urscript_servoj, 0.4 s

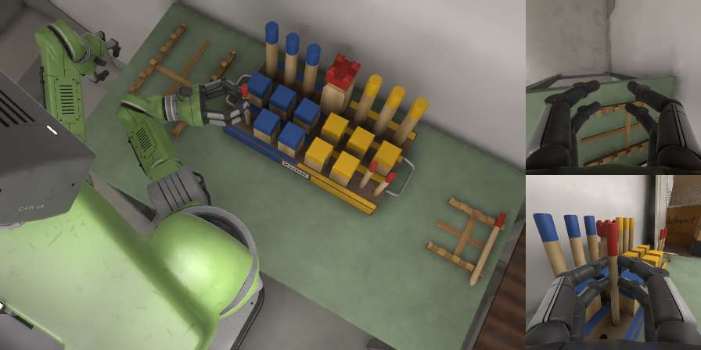R joints -59 10 49 13 -24 -147 -100, 469 2 174, 59 -81 1, -81 -59 -1, 7, tips 18 -12 146, 18 12 146, -18 12 145, -18 -11 146. L joints 32 -30 47 98 146 112 -69, 422 397 102, 37 17 -91, 93 -5 37, 38, tips 18 27 147, 18 -27 147, -18 -27 147, -18 27 146. Torso joints 720. Base. Camera 52 -308 1199, 26 17 -95, 50 -87 -2
servoj([-1.0312, 0.1672, 0.8565, 0.2245, -0.4123, -2.5588, -1.7534]) # right
rq_move(240) # right
set_thumb([0.018, -0.012, 0.146]) # right
set_index([0.018, 0.012, 0.146]) # right
set_middle([-0.018, 0.012, 0.145]) # right
set_ring([-0.018, -0.011, 0.146]) # right
servoj([0.5569, -0.5213, 0.8268, 1.7184, 2.5503, 1.9573, -1.2062]) # left
rq_move(179) # left
set_thumb([0.018, 0.027, 0.147]) # left
set_index([0.018, -0.027, 0.147]) # left
set_middle([-0.018, -0.027, 0.147]) # left
set_ring([-0.018, 0.027, 0.146]) # left
set_torso([0.720])
set_base([0.000, 0.000, 0.0000])

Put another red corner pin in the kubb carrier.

servoj([-1.0311, 0.2422, 0.7422, 0.1926, -0.4023, -2.5337, -1.6971]) # right
rq_move(255) # right
set_thumb([0.018, 0.009, 0.135]) # right
set_index([0.018, -0.021, 0.127]) # right
set_middle([-0.018, -0.018, 0.128]) # right
set_ring([-0.018, 0.019, 0.128]) # right
set_base([0.000, 0.000, 0.0001])
